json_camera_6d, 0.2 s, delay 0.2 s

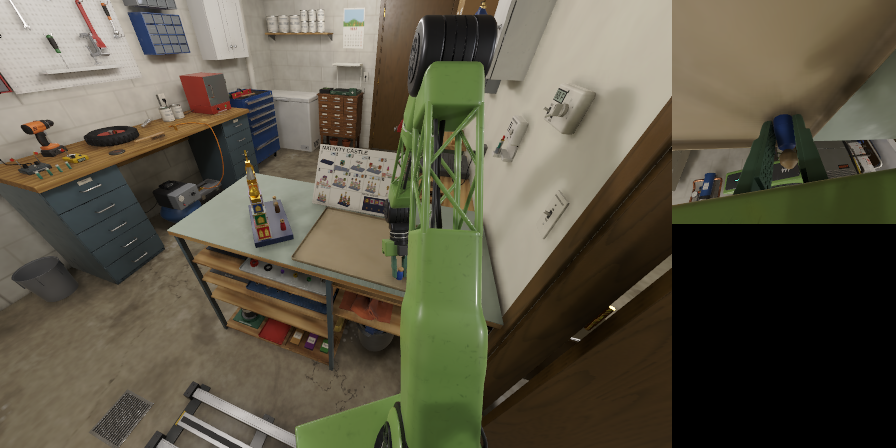R 228 191 865, 5 99 17, 100 -6 8, 23. Base. Head -14 38. Camera 691, 0 -79 -61
{"arm": {"position": [0.228, 0.191, 0.865], "rotation": [-0.087, -0.161, 0.983, 0.995, -0.062, 0.078], "gripper": 0.023}, "base": [0.000, 0.000, 0.000], "head": [-0.250, 0.661]}

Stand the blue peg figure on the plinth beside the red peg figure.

{"arm": {"position": [0.228, 0.173, 0.851], "rotation": [-0.087, -0.162, 0.983, 0.995, -0.063, 0.077], "gripper": 0.000}, "base": [0.000, 0.000, 0.000], "head": [-0.252, 0.660]}
